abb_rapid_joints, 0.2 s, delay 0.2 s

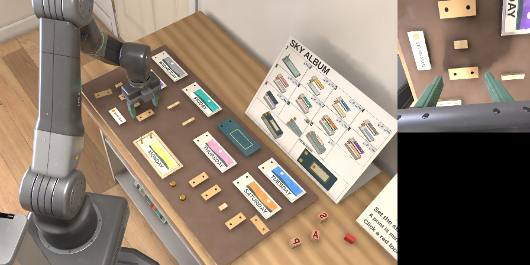R joints 5 43 99 0 37 130, 493 -100 61, 0 0 -100, 71 -71 0, 72. Torso joints 473. Base. Camera -429 -420 1208, 59 9 -80, 15 -99 0
MoveAbsJ [4.6,43.3,99.2,0.0,37.4,130.4], vmax, fine, tool0;
g_MoveTo 72.0;
Set_torso [472.8];
Set_base [0.0,0.0,0.0];

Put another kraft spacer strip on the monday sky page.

MoveAbsJ [4.7,44.9,99.4,0.0,35.5,130.2], vmax, fine, tool0;
Set_base [0.1,0.0,0.0];
